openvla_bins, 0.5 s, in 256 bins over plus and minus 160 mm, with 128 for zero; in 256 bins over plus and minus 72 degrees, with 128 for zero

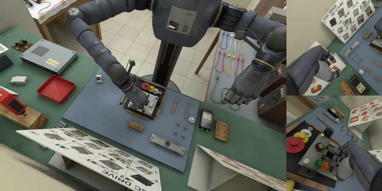R -23 44 768, -9 53 84, 90 41 -16, 0, tips 18 38 106, 20 51 108, 7 45 63, -10 43 56, -22 42 51. L 296 8 547, -10 53 84, 60 -64 48, 15, tips 15 -26 124, 15 -68 126, 7 -44 74, -10 -40 66, -21 -39 60. Camera 708, 10 -53 -84

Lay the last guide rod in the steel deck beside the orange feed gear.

129 130 132 138 131 126 0 128 128 128 128 128 128 128 128 128 128 128 128 128 128 128 128 128 128 128 128 128 40 128 128 128 128 128 128 128 128 128 128 128 128 128 128 128
